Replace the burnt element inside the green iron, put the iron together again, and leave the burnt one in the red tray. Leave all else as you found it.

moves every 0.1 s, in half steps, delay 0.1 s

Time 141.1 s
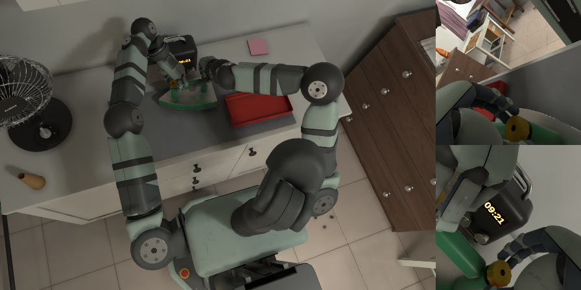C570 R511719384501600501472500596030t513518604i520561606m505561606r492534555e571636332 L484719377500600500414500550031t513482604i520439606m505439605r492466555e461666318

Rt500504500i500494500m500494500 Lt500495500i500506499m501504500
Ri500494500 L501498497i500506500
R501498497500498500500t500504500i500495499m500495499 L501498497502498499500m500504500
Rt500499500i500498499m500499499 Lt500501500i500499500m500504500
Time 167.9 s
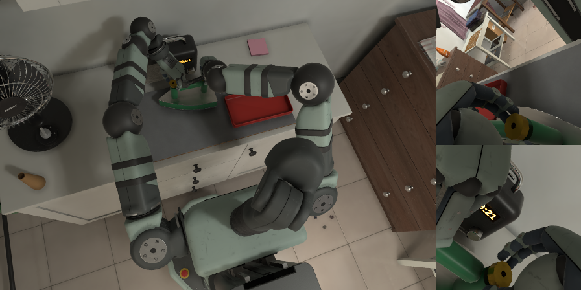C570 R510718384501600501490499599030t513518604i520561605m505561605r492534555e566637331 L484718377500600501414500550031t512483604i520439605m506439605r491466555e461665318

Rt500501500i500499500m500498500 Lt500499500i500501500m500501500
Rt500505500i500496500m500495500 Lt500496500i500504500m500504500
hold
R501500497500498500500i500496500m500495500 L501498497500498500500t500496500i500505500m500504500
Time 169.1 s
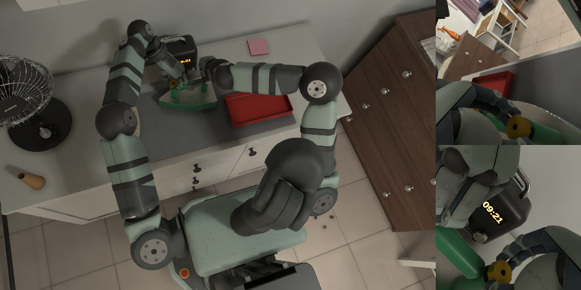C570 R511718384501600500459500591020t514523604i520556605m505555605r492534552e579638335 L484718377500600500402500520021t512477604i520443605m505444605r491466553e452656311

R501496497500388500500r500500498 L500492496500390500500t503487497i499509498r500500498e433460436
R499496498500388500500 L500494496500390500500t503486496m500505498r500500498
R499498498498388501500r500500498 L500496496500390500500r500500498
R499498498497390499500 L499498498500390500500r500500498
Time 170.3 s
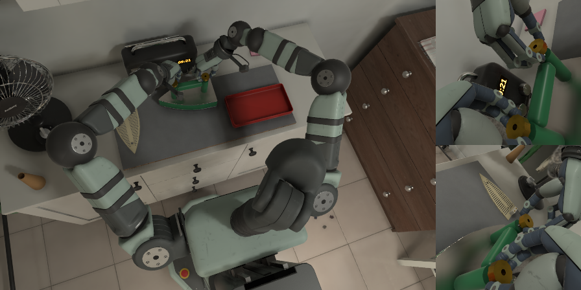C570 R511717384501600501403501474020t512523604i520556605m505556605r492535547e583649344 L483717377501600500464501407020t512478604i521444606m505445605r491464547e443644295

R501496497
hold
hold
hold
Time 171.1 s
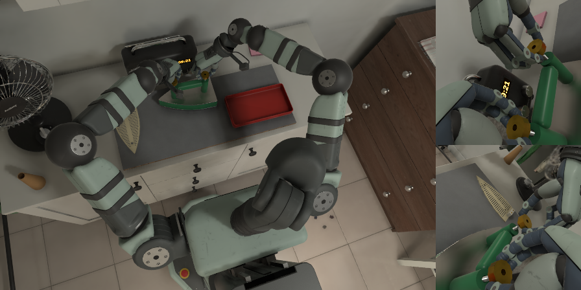C570 R510713382501600501403501474020t512523604i520556605m505556605r491536547e584646342 L483713375500600500464500407020t512478604i521445606m505445605r491464547e442642292

R472510425 L468510422500498500500e451502450
R466524415500498500500 L462524412e445510444
R467538412e494502502 L460538410498496501500e445516444
R467548414500496500500t502508498i500496499 L463546413
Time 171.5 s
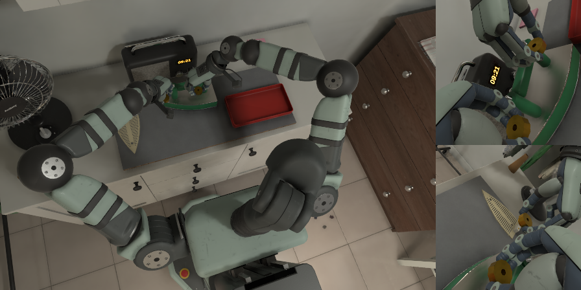C570 R503718365501600501404501473020t512523604i520556605m505556605r491536547e584644340 L475718357500600500466500406020t512478604i521445606m505445605r491464547e430643280

R471554417500494500500 L466552415500496500500
R471558417498494501500 L467554414501494502500
R468556416498494501500 L466554415501494502500
R470556420 L467554418500496500500
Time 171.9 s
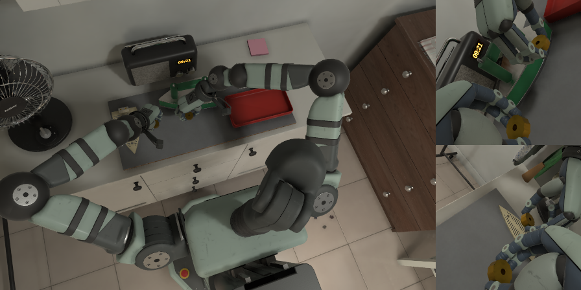C570 R496730348501600500405501469020t513523604i520556605m505555605r491536547e578646342 L468730339500600501469500405020t512478604i521445606m505445605r491464547e420650268

R475562428500496500500 L469560424498496501500
R480568441500496500500 L476564436498496501500t503490497m500503498
R489562466 L488562462
R498550488 L497554486
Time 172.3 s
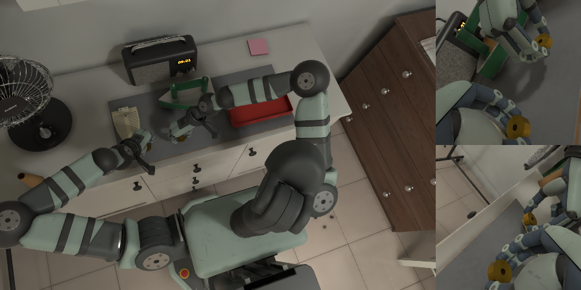C570 R491744335501600500405501467020t513523604i520556605m505555605r491536547e569651344 L462743326500600500471500404020t513478604i521444606m505446605r491464547e412662259

R504536499 L501538497
R504524500 L503524501
R504510499 L502510499
R504504499 Lt500490498i498507498m501502500
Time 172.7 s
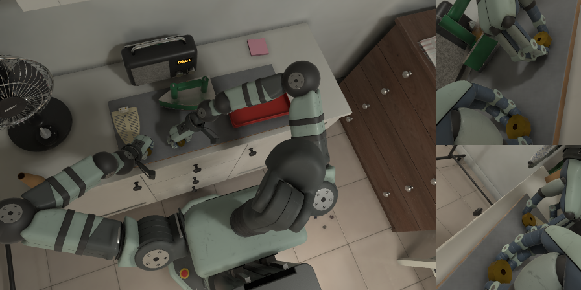C570 R491749336501600500405501468020t513522604i520556605m505555605r491536547e567655346 L462749326500600500471500404020t513478604i521444606m505446604r491464547e411665261

Rt501510497i499496499m500496499
Rt501512497
Rt501514496i499495499m500495499
hold
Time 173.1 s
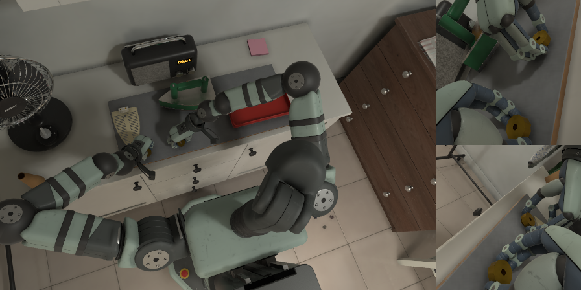C570 R491749335501600500405501468020t513523604i520556605m505555605r491536547e567655346 L462749326500600500471500404021t512478604i520444606m506445605r491464547e411665261

Ri499494499m500494499 L503498501
L503498503
hold
hold
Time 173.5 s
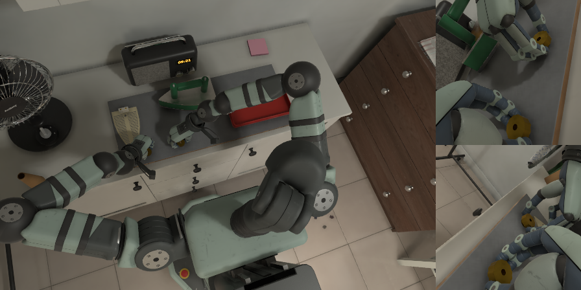C570 R491749335500600500405500467019t513523604i520555605m505554605r491536547e568655346 L462749327500600500471500404021t512478604i520444606m506445605r491464547e411664262

hold
R502498499500500500500
hold
hold
hold
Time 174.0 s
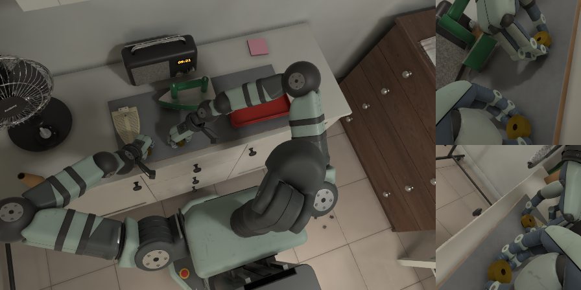C570 R491749336500600500405500468019t513523604i520556605m505555605r491536547e568655346 L462749327500600500471500404021t512478604i520444606m506445605r491464547e411664262

hold
hold
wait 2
R504502499t500509498i499496499m500496499 Lt501493499i500505499
R504504499502500499500t500503500i500499500m500499500 Lt500498500i500501500m500501500
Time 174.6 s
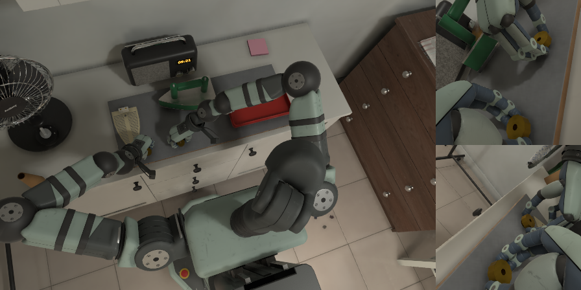C570 R491749336500600500405500467020t513523604i520556605m505555606r491536547e568655346 L462749327500600500471500404021t512478604i520444606m506445605r491464547e411664262

Rt500499500i500501500m500501500 Lt500501500i500499500m500499500
hold
Rt500500499i500502500m500502500 L502500499t500501500i500499500m500499500
R504502499t500500499 L502496499i500499500m500498500
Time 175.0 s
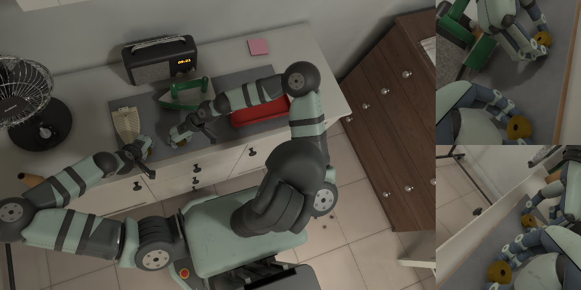C570 R491749336500600501405501467022t513521604i520556605m505555605r491536547e567654346 L462749327500600500471500404024t512480605i520443606m506444605r491464547e411664262

R504484499t500497499i500505500m500505500 L502482499t500503500i500497500m500496500
R504462500t500493500i500509500m500511500r500499503 L502462499t500506500i500493500m500492500r500501503
R509438507500504500500t500492501i500508500r501498505 L504440499t501507500i500492500m500492500r500501504
R522426518500510500500t500495501m500506500r501498506 L506424500500498500500r500500505
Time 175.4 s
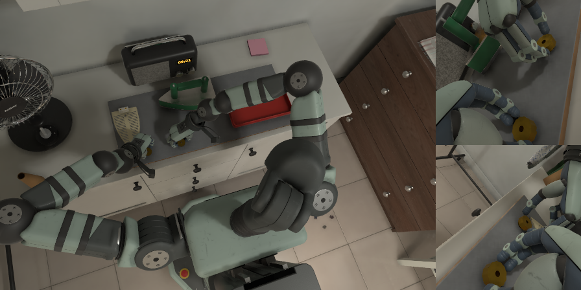C570 R492744336501600501405501468033t513516604i520563605m505563605r491536549e570650343 L462744327500600500471500404033t512483605i520438606m506439605r491465548e412661259

R542432538500526500500 L512414510500490500500r500501505
R562448558500542500500r500500503 L519412521500482500500t500501500r500501504
R573460569501550502500r500500502 L523414528501478502500r500501503
R576466572501550502500r500500502 L523422528500476500500e543442518
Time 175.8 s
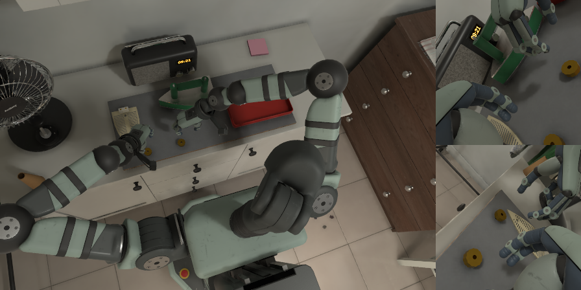C570 R501731345501600501401501490040t513513605i520566605m505566605r492534554e586642339 L465726330500600500480500402040t513487605i520434606m506435605r491466554e420646258

R574468571500550500500 L517440521500480500500e526468518
R572468571500550500500 L510460515500486500500e518482514
R571468569502550499500 L505480507m499500500
R574470571502550499500e552496478 L503492501
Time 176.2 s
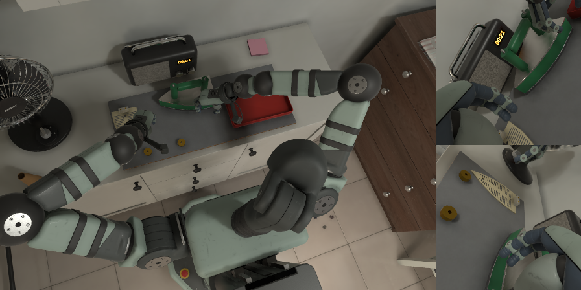C570 R517724361500600500404500526040t513513605i520566605m505566605r492534555e600640334 L468715335500600500493500400041t513487605i520434606m506435605r491466555e425641260

R574468571502550499500e544498481
R574468571500548500500
R574468571500548500500
R574468571502550499500
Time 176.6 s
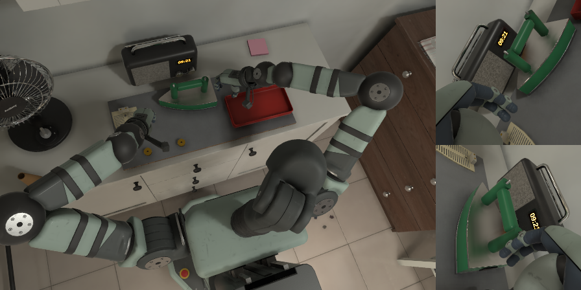C570 R533718376500600500419500559040t513513605i520566605m505566605r492534555e609639329 L468714335500600500493500400041t513487605i520434606m505435605r491466555e425641260

R570470567502548499500
R564472561502544499500
R550476547500534500500
R533484530500522500500
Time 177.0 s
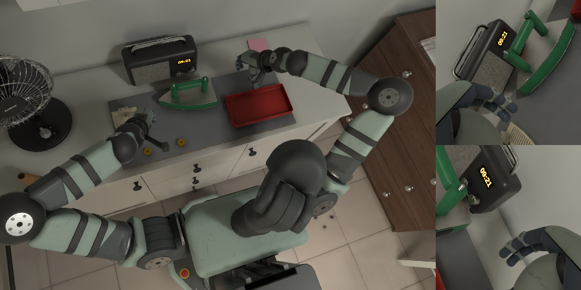C570 R547712390500600501444500583040t513513605i520566605m505566605r492534555e610638327 L468714335500600500492500400041t513487605i520434606m505435605r491466555e425641260

R518492514502512499500
hold
R499498498
hold
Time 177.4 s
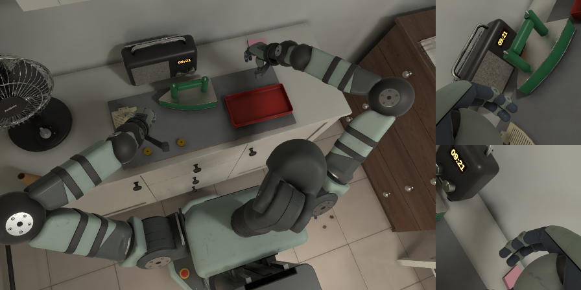C570 R550711394500600501450500587040t513513605i520566605m505566605r492534555e610638326 L468715335500600500492500400041t513487605i520434606m505435605r491466555e425641260

hold
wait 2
L499500496
hold
hold
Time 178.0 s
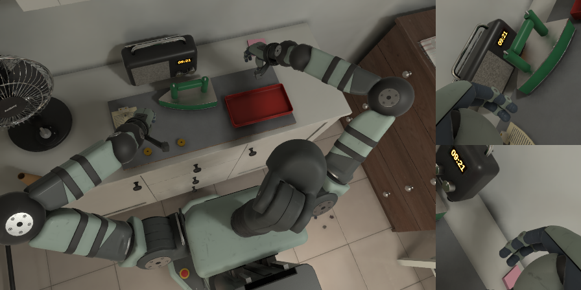C570 R550711394501600501450499587040t513513605i520566605m505566605r492534555e610637326 L468715335500600500492500400041t513487605i520434606m505435605r491466555e425641260

hold
L501498497
Lt500502500i500497500m500498500r500500501
Lt500509501i499489501m500492501r500501512
Lt500517500i498485500m499484501r499494532
Lt500520499i498481498m499480500r498463545
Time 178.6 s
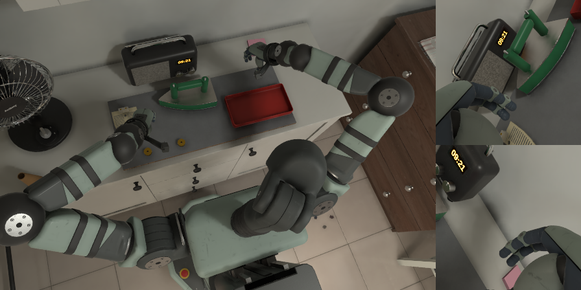C570 R550711394501600501450499587040t513513605i520566605m505566605r492534555e610637326 L468715334500600500492500400058t512496605i519424607m505427606r492468569e425641260

Lt500515498m499484499r498448535
Lr499455515
Lm499496499r500474500
Lr500488498
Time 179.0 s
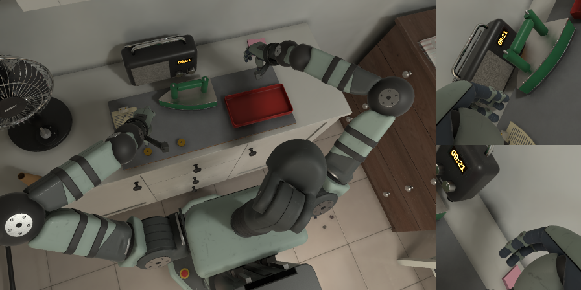C570 R550711394501600501450499587040t513513605i520566605m505566605r492534555e610638326 L468715335500600500492500400081t512510603i518411604m504411605r489416603e425641260

hold
Rt500498500i499503501m500501500r500500501
Rt500491501i499511502m500507501r500499511
Rt500482500i498516501m499515501r499507532
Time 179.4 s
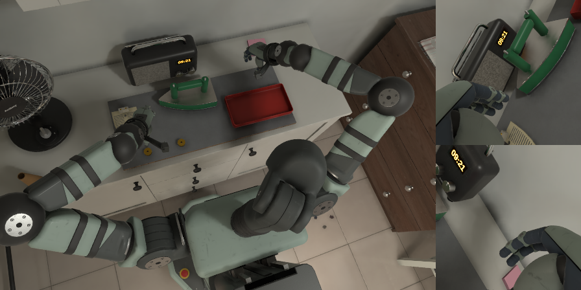C570 R550711394501600501450499587046t513510605i520570606m505568605r492533558e610638326 L468715335500600500492500400081t512510603i518411604m503410605r489410602e425641260

Rt500480499i498519498m499520500r497538545
Rt500485498m499517499r497552534
Rr499544515
Rr500525500
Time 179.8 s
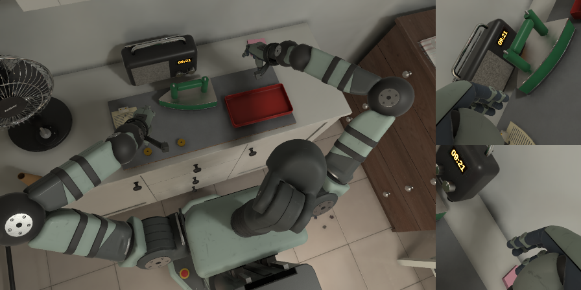C570 R550711394501600501450499587080t513491604i518588604m504589606r489579604e610638326 L468715335500600500492500400081t512510603i518411604m503410605r489410602e425641260

Rr501512498
Rr500506499
Rt500501500i500499500m500499500r500500499 Lt500495501i500503501m500501500r500501500
Rt500504501i500496501m500495500r500494500 L509496512500496500500t500492501i500507501m500505500r500504500
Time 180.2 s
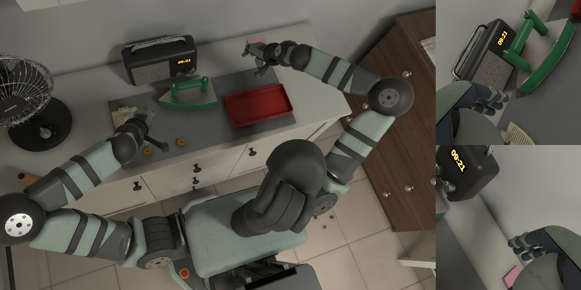C570 R550711394501600501450499587080t513490603i518589604m504590605r490589602e610638326 L468715335500600500492500400081t512509604i518412604m503410605r489410602e425641260

Rt500507501i500493501m500492500r500491500 L520492531500488500500t500489501i500510501m500508500r500508500
Rt500509501i500491501m500490500r500490500 L538488554500480500500t500489500i500511500m500510500r500510500
Rt500511500i500489500m500489500r500489500 L551486573500476500500t500489500i500510500m500511500r500511500
Rt500511500i500489500m499489500r500489500 L560486584500476500500t500490500i500510500m500511500r500511500
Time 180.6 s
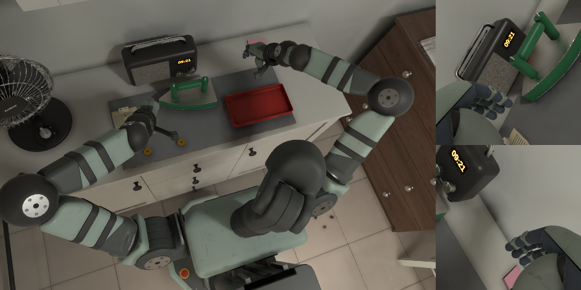C570 R550710394501600501450499587066t513500605i518578606m504579605r490577602e610637327 L474712345500600500505500400060t513496604i518425605m503421605r489421602e437634272

Rt500511500i500489500m499489500r500489500 L561490588500480500500t500495500i500505500m500511500r500511500
Rt500504500i500499500m500499500r500496500 L561496588t500496500i500504500m500505500r500505500
Rt501519498i500491499m500495499r500496500 L561500588t500497500i500501500m501500500r500504500
Rt500501500i500498500m500498500 L557502588t501484498i500508499m500502499
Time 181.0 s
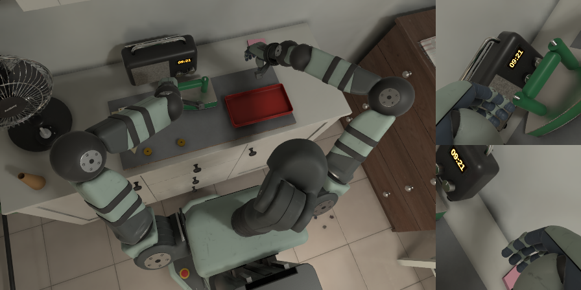C570 R550711394501600501450499587047t513511604i518570605m503571605r490568602e610637326 L487711365499600500514500401047t513490604i518431606m503430605r489430602e455632290

Rt500502500i500496500m500495500 L553502583501500497500t500499500i500501500m500502500
L544500565
L530500544
Rm500499500 L515500522
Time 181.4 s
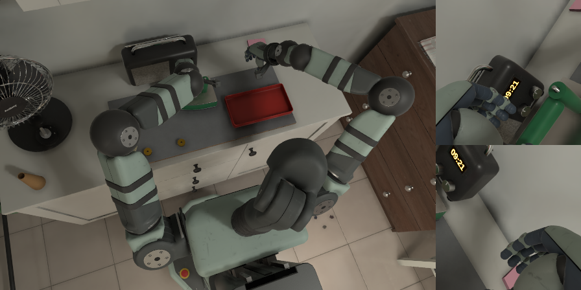C570 R550711394500600501450499587040t513513604i518566605m503566605r490567602e610637326 L497712380500600500514500401043t513487604i518433605m503432605r489432602e466637300

hold
Lt500501500
hold
hold
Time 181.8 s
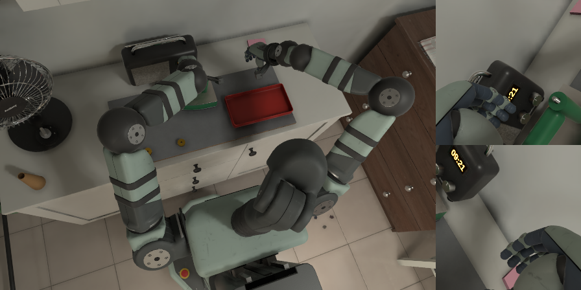C570 R550711394500600501450499587040t513513604i518566605m503566605r490567602e610637326 L498712381500600500514500401044t512489604i518432606m503432605r489432602e467637301

L499498498
hold
hold
R497498497
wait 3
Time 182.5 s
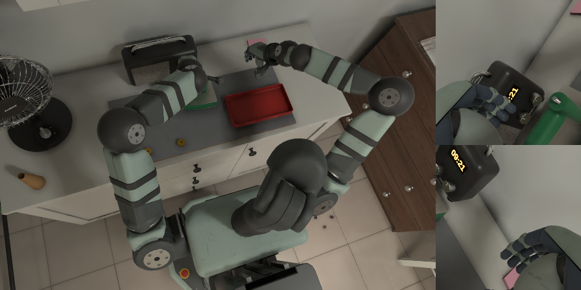C570 R550711394500600501450499587040t513513604i518566605m503566605r490567602e610637326 L498712381500600500514500401044t512489604i518432606m503432605r489432602e467637301

L495518498500496500500t500497500i500503500m500503500r500503500e499514513
L493536498500492500500t500495500m500501500e500522522
L493548498500492500500t502479496i499512498m500506499r500503500e500524523
L495548498500494500500t500499500i500502500m500502500
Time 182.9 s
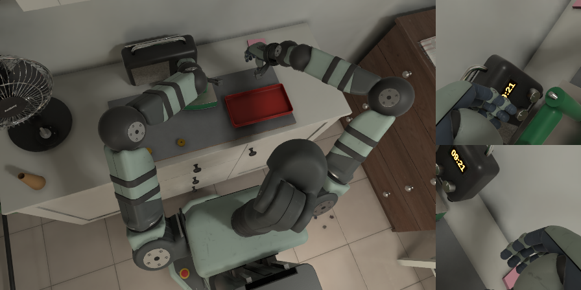C570 R550711394500600501450499587040t513513604i518566605m503566605r490567602e610637326 L497718381500600500518500402034t513482604i518437605m503434605r489435602e467640304

L497544497i500499500
L499534496
L499520496
hold
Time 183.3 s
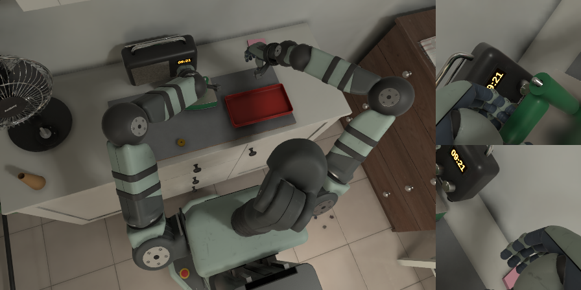C570 R550711394500600501450499587040t513513604i518566605m503566605r490567602e610637326 L497726381500600500520500402037t512485604i518436605m503436605r489435602e467643307

hold
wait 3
L497498497
hold
hold
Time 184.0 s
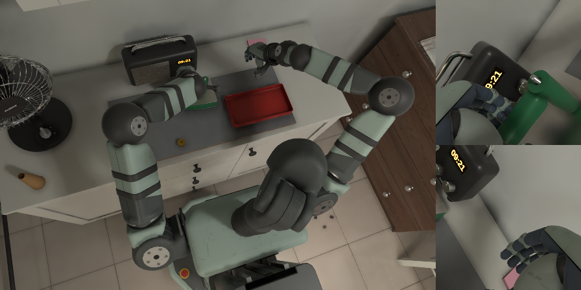C570 R550711394500600501450499587040t513513604i518566605m503566605r490567602e610637326 L496726381500600500520500402037t512485604i518436605m503436605r489435602e467643307

L499498498
hold
Lt500498500i500502500m500501500r500502500
Lt500495500i500505500m500505500r500506500
Lt500491500i500508500m500508500r500509500
Lt500490500i500510500m500510500r500505500
Lt501489498i500506499m500503500r500505500
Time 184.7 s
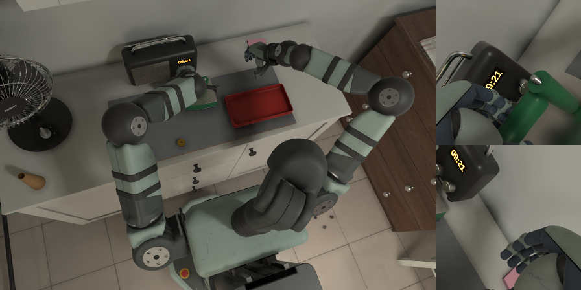C570 R550711394500600501450499587040t513513604i518566605m503566605r490567602e610637326 L496726381500600500520500402025t512479605i518442605m503442605r489442602e467643307

Lt503474490i499515495m500506498r500504500
Lt506460477i499524489m500510495
Lt506458474i499527488m500513494r501508497
Lt506458473i499529486m501515493r501509497
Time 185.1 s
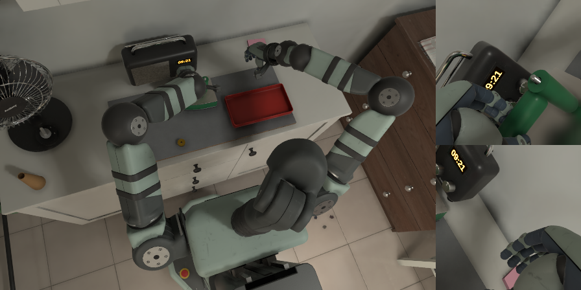C570 R550711394500600501450499587040t513513604i518566605m503566605r490567602e610637326 L496726381500600500520500402018t513474604i517444605m503444605r489445603e467643307

Li499530486
L497494497m501515494r500507498
L499478496t505460475i498528487m500513494
L499458498t504463478i499526489m500512495
L499438498t503466482i499523491m500511496r501506498
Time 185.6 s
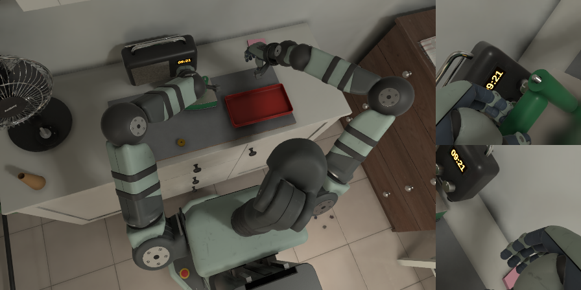C570 R550711394500600501450500587040t513513604i518566605m503566605r490567602e610637326 L496724381500600500519500402017t514474604i518444605m504445605r489446602e467641305

L499428496t502468484i499522491m500510496r501505498
L499426496t502470486i499521492m500509497
L499428498t501472487i496518493m500508497r500504499
L499428498t501473488m500507497
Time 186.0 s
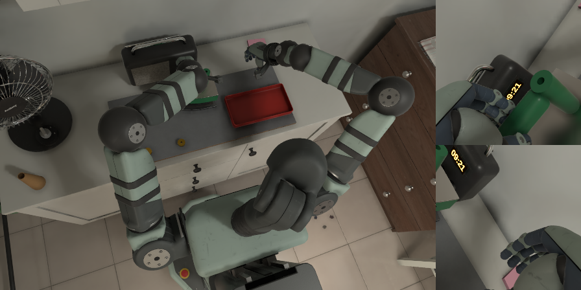C570 R550711394500600501450499587040t513513604i518566605m503566605r490567602e610637326 L496709381500600500520500402018t514475604i520444605m503445605r490446602e468636300

L499428496t501474489i497517494
L499428496t501472488i498518493m500508497
L495432491t502469485i499520492m501509496r501505498
L478446470t502467484i500522491
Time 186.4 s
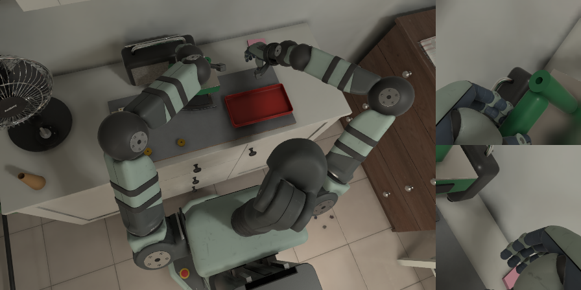C570 R550711394500600501450499587040t513513604i518566605m503566605r490567602e610637326 L496694381500600500520500402018t513475604i517444605m503445605r489447602e470631295

L459462443t503465482i500523491m501510496e455480455
L445472422t503464481i498523490e435480441
R494498496 L436478411e429482431
R479500491 L435482407501500502500t504464482i491517492r500506498e431488424
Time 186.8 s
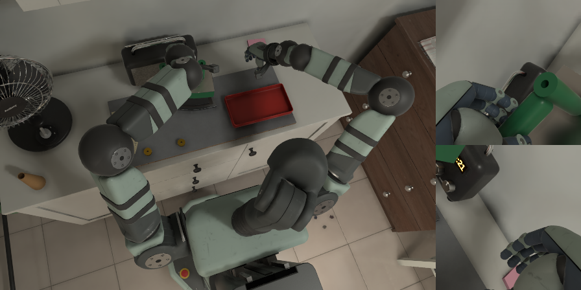C570 R550711394500600501450499587040t513513604i518566605m503566605r490567602e610637327 L488687368501600500520500402018t512477604i526448604m504445605r490444602e457626282

R459502488500498500500 L438484408t505466484i491515494m500508497e430498422
R433502482 L438482410t505469486i493515494r500506498e422516429
R411502478500498500500 L436482409i498516494m500507497e414532436
R396504473500496500500 L433482408r500504499e420536430
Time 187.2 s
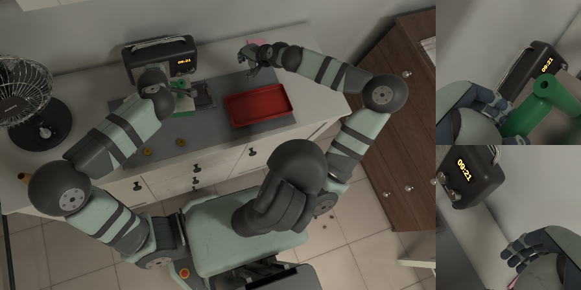C570 R539711391500600501449500586040t513513604i518566605m503566605r490567602e600636329 L474684349500600501519501402018t512476604i519446605m504445605r490445602e440629266

R393504472 L436482409t505468485i498518493m500508497
R395504471500498500500 L441482411t505467484i498519492
R398504472500496500500 L445482418t505466483i498520492m500509497r500505499
R402504473 L459486436t505465482i499521491
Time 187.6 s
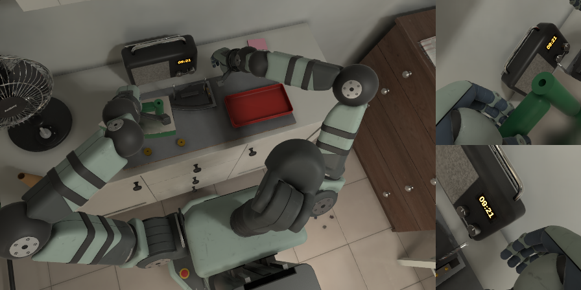C570 R516712386501600500447500585040t513513604i518566605m503566605r490566602e582634331 L461681330500600500519500402018t513476604i518445605m504445604r490446602e429637249

R410504476 L473490457
R430502484501498502500 L488494479
R455502489
R480500493 Lt503466483r501505498
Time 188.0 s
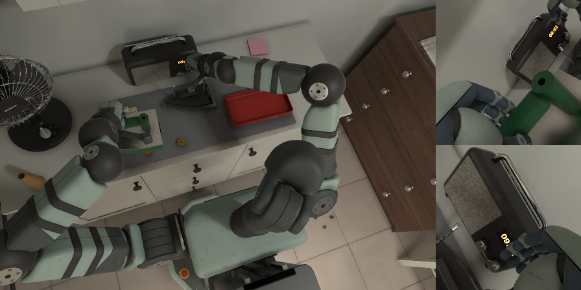C570 R498713382501600500446500584040t513513604i518566605m503566605r490566602e568636331 L455680323501600500519500402018t514476604i520445605m503445605r489446602e425641245

hold
Lt503467484
hold
hold
